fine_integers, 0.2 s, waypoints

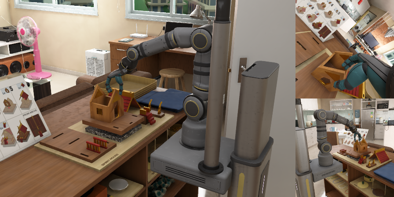R 460 11 206, 2 -1 -100, 100 -2 2, 45, tips 12 9 105, 20 67 106, 6 67 106. Base. Camera -419 1183 728, 48 -80 -36, -86 -52 0
46016,1128,20580,22277,21810,63,4528,1234,932,10473,1979,6737,10565,588,6704,10585,0,0,0

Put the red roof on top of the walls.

46909,-615,24294,20731,22779,5,4796,1241,915,10476,1975,6903,10555,583,6848,10575,-9,3,-1
